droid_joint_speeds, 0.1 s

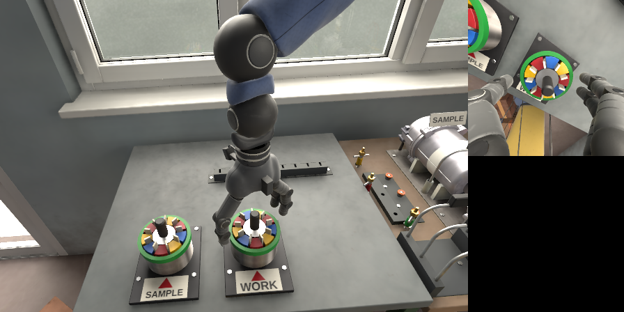R joints 92 29 -121 118 -63 -12 -96, 585 -105 110, -1 0 -100, 4 -100 0, 126, tips 0 -75 176, 15 73 178, -15 73 178. Torso joints 843. Base. Camera 281 110 593, 67 -39 -63, -53 -85 -4

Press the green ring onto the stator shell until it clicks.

[0.00, 0.00, 0.00, 0.00, 0.00, 0.00, 0.00, 0.33, 0.000, 0.040, 0.000, 0.000, -0.040, 0.000, 0.000, -0.044, 0.000, 0.000, 0.000, 0.000, 0.00]
